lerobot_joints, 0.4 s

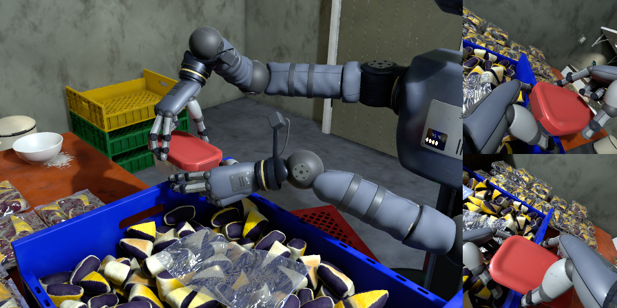R joints 85 58 -56 89 75 -83 32, 612 -332 937, 0 17 -98, 100 -2 0, 95, tips 15 -8 124, 24 103 125, 6 101 126, -10 43 56, -22 42 51. L joints 65 -6 -61 71 -147 35 -80, 614 -282 894, -1 -95 -31, -100 1 0, 96, tips 15 12 123, 24 -106 124, 7 -107 125, -10 -41 64, -21 -38 59. Torso joints 479. Camera 1107 398 1352, -58 -68 -44, -75 66 -1
{"right_j1.pos": 85.3, "right_j2.pos": 57.5, "right_j3.pos": -56.4, "right_j4.pos": 88.9, "right_j5.pos": 75.3, "right_j6.pos": -82.9, "right_j7.pos": 32.0, "right_grip.pos": 99, "right_thumb_x.pos": 14.8, "right_thumb_y.pos": -8.1, "right_thumb_z.pos": 123.7, "right_index_x.pos": 23.9, "right_index_y.pos": 103.4, "right_index_z.pos": 125.1, "right_middle_x.pos": 6.4, "right_middle_y.pos": 101.0, "right_middle_z.pos": 125.6, "right_ring_x.pos": -10.0, "right_ring_y.pos": 43.4, "right_ring_z.pos": 55.9, "right_little_x.pos": -22.0, "right_little_y.pos": 42.2, "right_little_z.pos": 51.3, "left_j1.pos": 65.4, "left_j2.pos": -6.3, "left_j3.pos": -61.1, "left_j4.pos": 71.1, "left_j5.pos": -147.2, "left_j6.pos": 35.1, "left_j7.pos": -79.8, "left_grip.pos": 100, "left_thumb_x.pos": 15.1, "left_thumb_y.pos": 12.3, "left_thumb_z.pos": 123.0, "left_index_x.pos": 24.0, "left_index_y.pos": -106.1, "left_index_z.pos": 124.2, "left_middle_x.pos": 6.5, "left_middle_y.pos": -106.7, "left_middle_z.pos": 124.8, "left_ring_x.pos": -10.2, "left_ring_y.pos": -41.0, "left_ring_z.pos": 64.0, "left_little_x.pos": -21.1, "left_little_y.pos": -38.4, "left_little_z.pos": 58.7, "t1.pos": 479.1}

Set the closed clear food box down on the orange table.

{"right_j1.pos": 85.9, "right_j2.pos": 57.2, "right_j3.pos": -56.2, "right_j4.pos": 88.5, "right_j5.pos": 75.4, "right_j6.pos": -83.6, "right_j7.pos": 31.9, "right_grip.pos": 84, "right_thumb_x.pos": 15.4, "right_thumb_y.pos": 7.0, "right_thumb_z.pos": 126.1, "right_index_x.pos": 23.1, "right_index_y.pos": 97.4, "right_index_z.pos": 126.8, "right_middle_x.pos": 6.6, "right_middle_y.pos": 92.4, "right_middle_z.pos": 126.4, "right_ring_x.pos": -10.1, "right_ring_y.pos": 43.6, "right_ring_z.pos": 55.6, "right_little_x.pos": -21.7, "right_little_y.pos": 42.2, "right_little_z.pos": 51.4, "left_j1.pos": 65.4, "left_j2.pos": -6.3, "left_j3.pos": -61.1, "left_j4.pos": 71.1, "left_j5.pos": -147.3, "left_j6.pos": 35.1, "left_j7.pos": -79.8, "left_grip.pos": 100, "left_thumb_x.pos": 15.2, "left_thumb_y.pos": 12.3, "left_thumb_z.pos": 123.1, "left_index_x.pos": 24.0, "left_index_y.pos": -106.3, "left_index_z.pos": 124.1, "left_middle_x.pos": 6.5, "left_middle_y.pos": -107.2, "left_middle_z.pos": 125.4, "left_ring_x.pos": -10.2, "left_ring_y.pos": -40.0, "left_ring_z.pos": 65.5, "left_little_x.pos": -21.1, "left_little_y.pos": -39.4, "left_little_z.pos": 59.5, "t1.pos": 479.2}
